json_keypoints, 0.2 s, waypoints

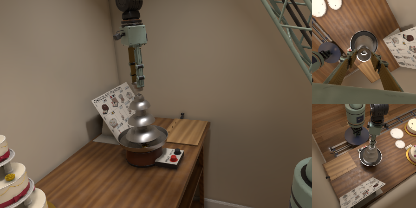R 770 -245 411, 0 0 -100, 71 -70 0, 58. Camera 286 708 665, 37 -87 -33, -93 -36 -7
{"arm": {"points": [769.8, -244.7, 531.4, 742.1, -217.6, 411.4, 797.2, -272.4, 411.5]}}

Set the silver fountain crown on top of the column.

{"arm": {"points": [769.4, -244.7, 527.7, 746.3, -221.8, 407.6, 793.0, -268.2, 407.8]}}
